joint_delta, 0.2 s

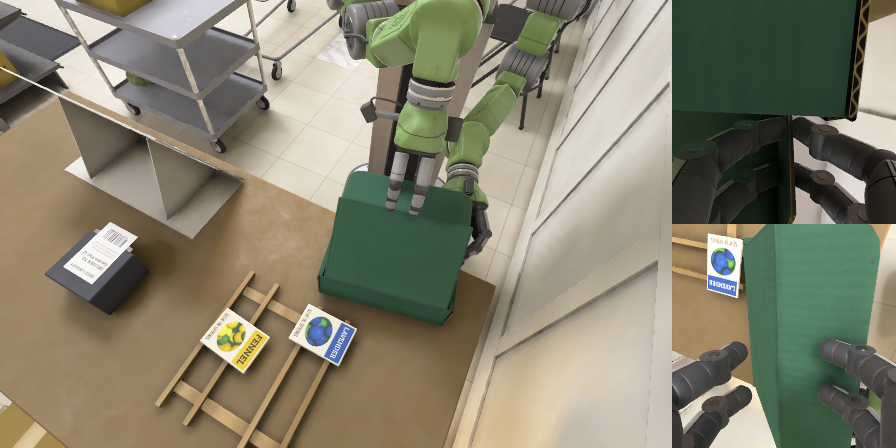R joints -28 -8 80 55 45 -141 -101, 532 -6 1003, 34 0 -94, -94 2 -34, 50, tips 18 -33 147, 18 33 147, -18 34 147, -18 -33 147. L joints -23 -26 19 102 -53 -34 -17, 560 110 895, 99 4 -16, -5 100 -4, 0, tips 19 11 145, 18 -5 144, -18 -8 143, -18 9 144. Torso joints 681. Base. Camera 902 -30 1460, -53 -13 -84, -24 97 0

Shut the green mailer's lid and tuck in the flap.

R500500500501499501499501t500500500i500501500m500503501r500500500 L500500500500501499500502t500501499i500499500m500499499r500501499 B500500500
